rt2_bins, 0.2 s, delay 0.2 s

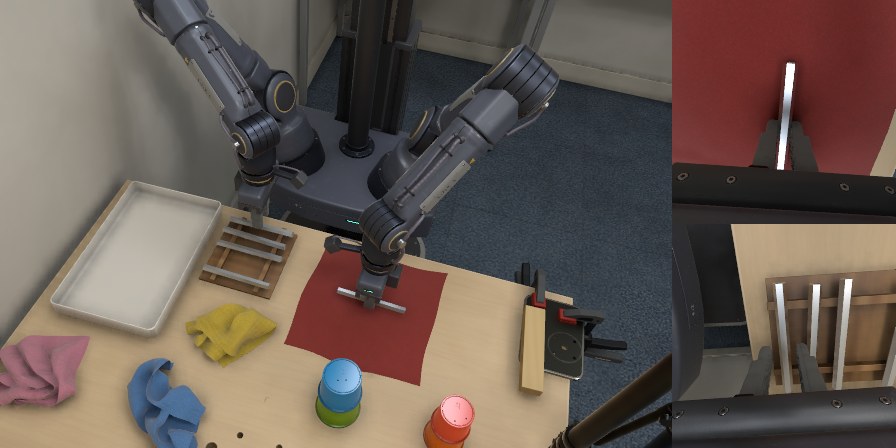R 320 -110 54, 0 0 -100, 100 5 0, 26. L 408 158 14, 0 0 -100, -100 1 0, 13. Base. Camera 1049 234 988, -63 -16 -76, -31 95 6

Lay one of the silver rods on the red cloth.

0 129 128 125 128 128 128 195 129 128 130 128 128 128 181 128 128 128
